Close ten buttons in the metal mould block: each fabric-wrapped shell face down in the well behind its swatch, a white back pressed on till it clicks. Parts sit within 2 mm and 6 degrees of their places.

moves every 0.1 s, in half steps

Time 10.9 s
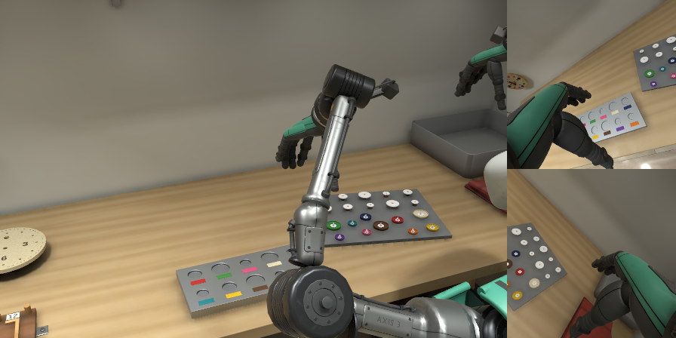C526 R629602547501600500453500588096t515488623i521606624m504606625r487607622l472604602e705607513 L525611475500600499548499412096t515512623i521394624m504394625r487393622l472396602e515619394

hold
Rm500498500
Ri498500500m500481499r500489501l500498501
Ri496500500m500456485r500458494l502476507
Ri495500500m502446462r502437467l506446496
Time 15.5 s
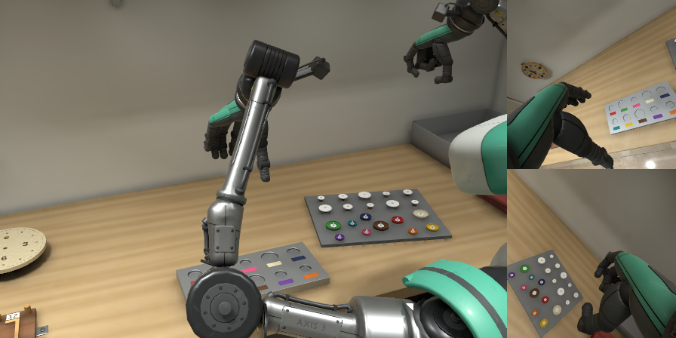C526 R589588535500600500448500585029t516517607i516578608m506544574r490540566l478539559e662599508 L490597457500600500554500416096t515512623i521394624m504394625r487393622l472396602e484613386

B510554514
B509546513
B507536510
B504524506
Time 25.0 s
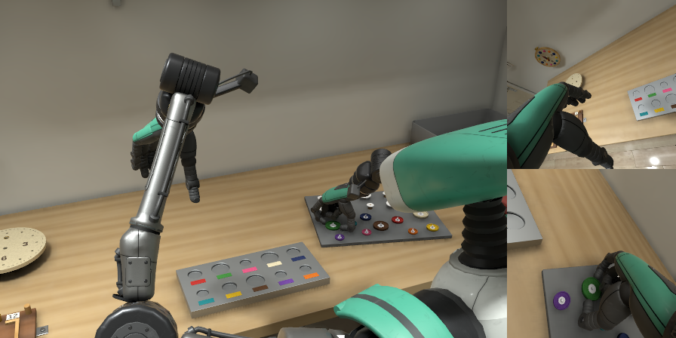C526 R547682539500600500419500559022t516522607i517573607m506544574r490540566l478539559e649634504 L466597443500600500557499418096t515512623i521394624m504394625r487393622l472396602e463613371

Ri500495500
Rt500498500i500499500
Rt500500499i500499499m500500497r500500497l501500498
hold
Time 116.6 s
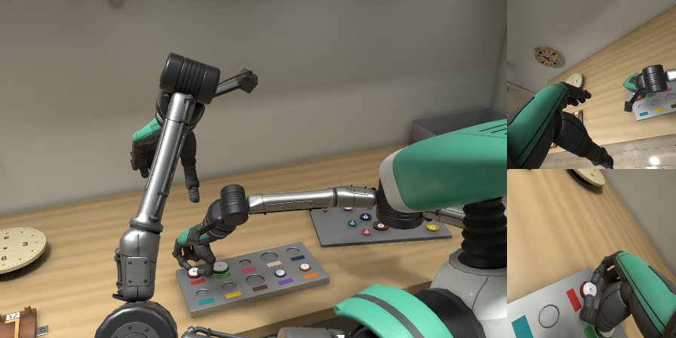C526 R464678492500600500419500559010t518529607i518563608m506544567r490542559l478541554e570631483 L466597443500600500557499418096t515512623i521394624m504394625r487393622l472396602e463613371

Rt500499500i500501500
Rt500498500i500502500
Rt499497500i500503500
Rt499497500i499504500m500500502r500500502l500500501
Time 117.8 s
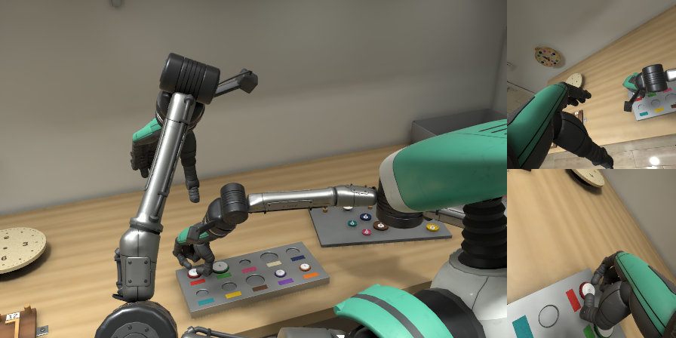C526 R464677492500600500419500559006t518531607i518561608m506544574r490540567l479539559e570630483 L466597443500600500557499418096t515512623i521394624m504394625r487393622l472396602e463613371

R500502500t500503500
R500510500t500502498i501496498r500500499
R500516500t501508496i502490495m500500498r500500497l500500498
R501520498t500500499i500499500m500500501r500500499l500499500
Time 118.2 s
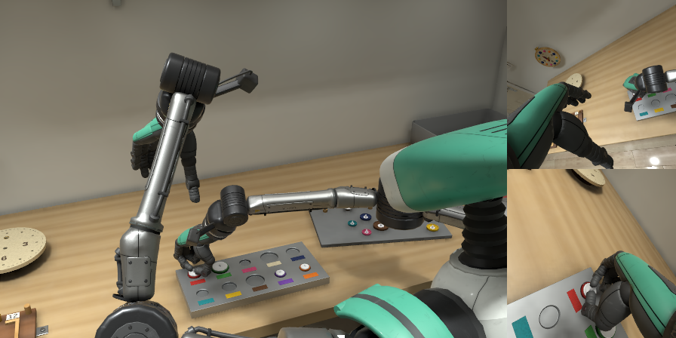C526 R464679492499600500419500559000t518536604i519555605m506544573r490540565l479539558e570631483 L466597443500600500557500418096t515512623i521394624m504394625r487393622l472396602e463613371

R501524498t500503500i500499500m500500499r500500499l500500499
R502530501t500505500i500497500m500500497r500500497l501500497
R502536501t500503501i500498501l501501497
R501540503t501500502i500499502m500500497r500500497
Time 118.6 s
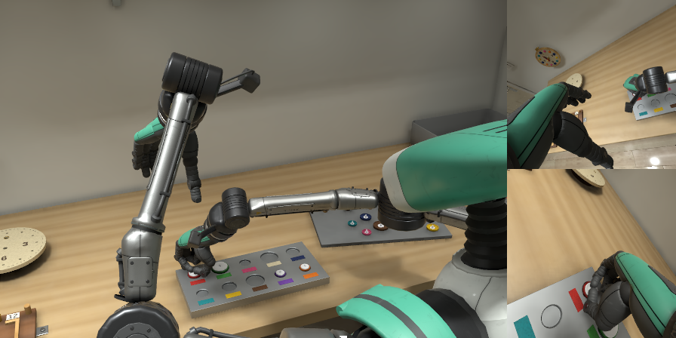C526 R464679492498600500419498559000t517539602i519554603m507544570r490540562l479540556e570631483 L467597442500600500557500418096t515512623i521394624m504394625r487393622l472396602e463613371

R501542503t501498503i500500503m500500497r500500497l500501498
Ri500501503m500500497l500500498
Rt500497504i499502504m500500497r500501498l500501498
Rm500500499
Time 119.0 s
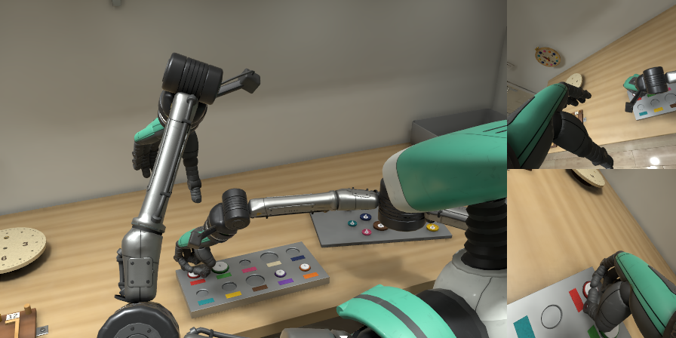C526 R464679492498600500419498559000t517538601i520554603m507544567r490541559l478541553e570632483 L467597442500600500557500418096t515512623i521394624m504394625r487393622l472396602e463613371

Rt501496504i499502504m500500501r500501501l500500501
R501534503t500498502i499501502m500500501r500500501
R501522503t500501500i500500501r500499500l500499500
R502510501t500499501i500501501m500500499l500500499
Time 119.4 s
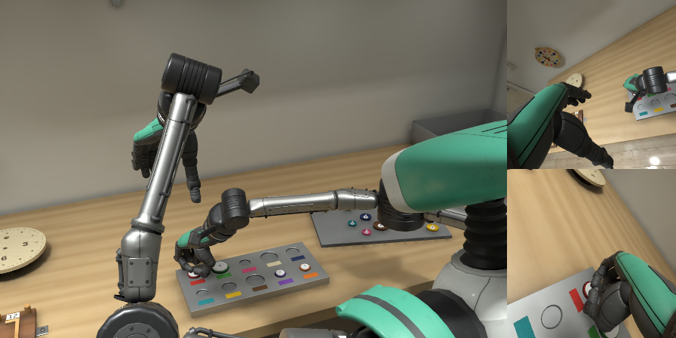C526 R464679492499600500419499559000t517538601i520555602m507544568r490541560l478540554e570632483 L467597442500600500557500418096t515512623i521394624m504394625r487393622l472396602e463613371

R501498503t500498501i500502501
R501484503
R502474501t500498501i500503501
R510470502t500492504i499509503m500500503r500500502l501499502
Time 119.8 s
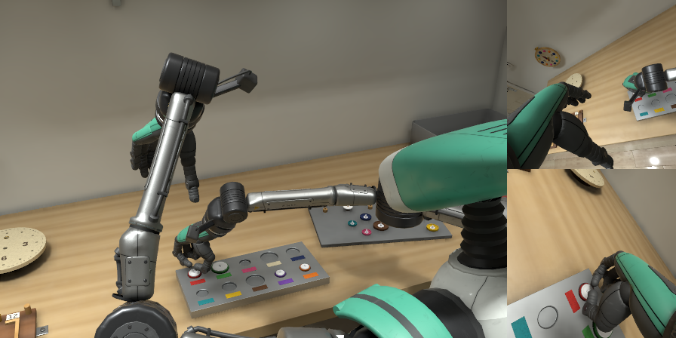C526 R464676492500600500419500559000t517535602i520557603m507544567r490540560l478540553e570630483 L466597443500600500557499418096t515512623i521394624m504394625r487393622l472396602e463613372

R525472507t500489503i498512503m500500505r500500504l501499504
R545476516500498500500t500491503i498510503m500500506r500500504
R567480527500496500500r500501503l500500504
R585484531500496500500t500498501i499502501r500500502l500500502
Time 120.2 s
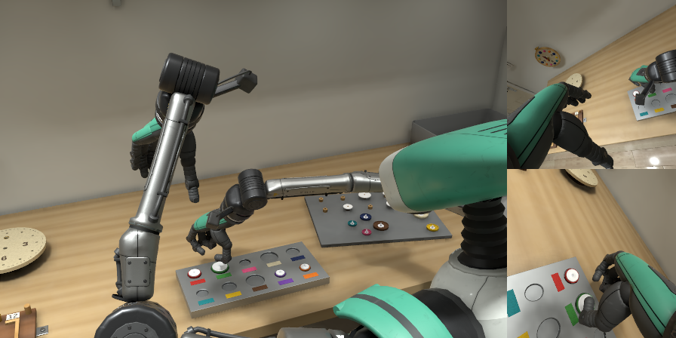C526 R475671497499600500418499558016t517525606i518569607m507544573r490541564l479539558e579627491 L466597443500600500557499418096t515512623i521394624m504394625r487393622l472396602e463613371

R594486534501496498500i499501501m500500501r500500502l500500502
R598490536499496497500
R600494536498496499500e594510545
R600498536498496499500
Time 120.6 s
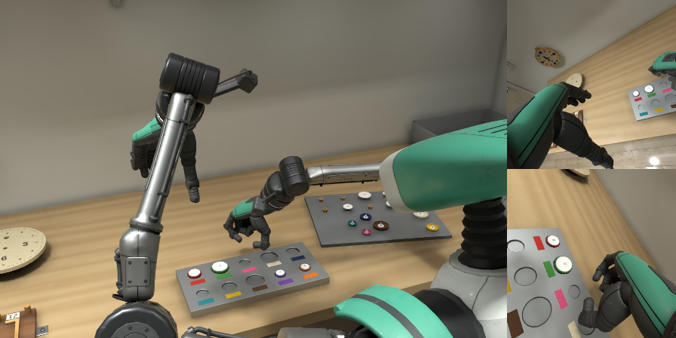C526 R496669504499600500417499556017t517524606i517570608m507544574r490540566l478539560e599627503 L466597443500600500557499418096t515512623i521394624m504394625r487393622l472396602e463613371

R600498536499496497500
R600498536499496497500
R600500534501496498500
R600502536500496500500
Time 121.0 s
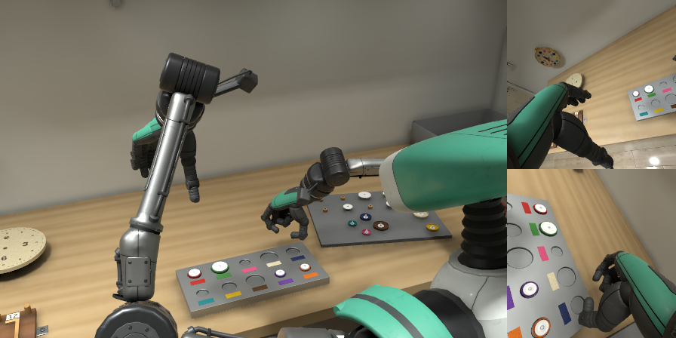C526 R517669512499600501415499553017t517524606i517570608m507544574r490540566l478539560e620629508 L466597443500600500557499418096t515512623i521394624m504394625r487393622l472396602e463613372

R600504536498496499500
R600506536499496497500
R598506536499496497500
R598506536500496500500
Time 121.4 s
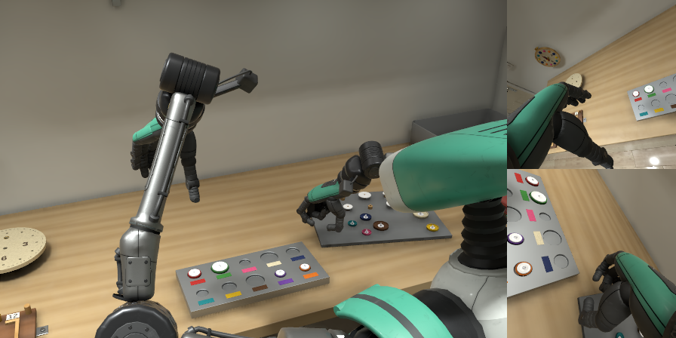C526 R539670520500600500414500551017t517524606i517570608m507544574r490540566l479539560e642630507 L466597443500600500557499418096t515512623i521394624m504394625r487393622l472396602e463613372

R598510536500496500500
R594512534501496498500
R586514532499496497500
R573518527498496499500
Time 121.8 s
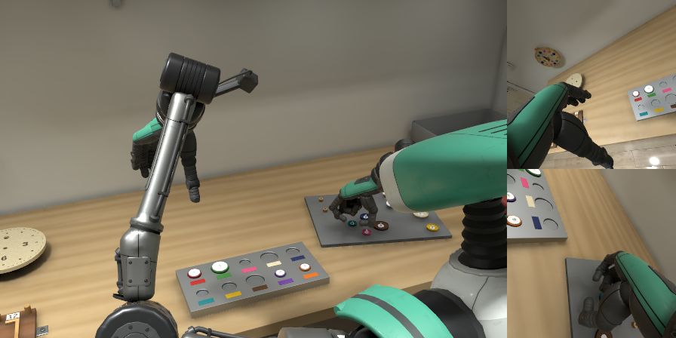C526 R556672527500600500413500549017t517524606i517570608m507544574r490540566l479539560e660631499 L466597443500600500557499418096t515512623i521394624m504394625r487393622l472396602e463613372

R558520521500496500500
R539520514500496500500
R523518508
R509514503
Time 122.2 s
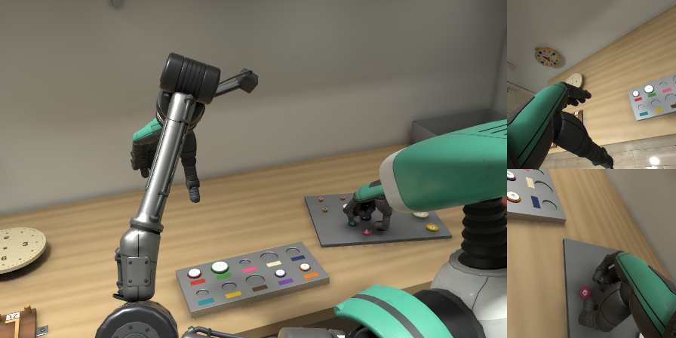C526 R566677530500600500411500546017t517524606i517570608m507544574r490540566l479539560e668632495 L466597443500600500557499418096t515512623i521394624m504394625r487393622l472396602e463613372

hold
hold
hold
R499506502
R499514502
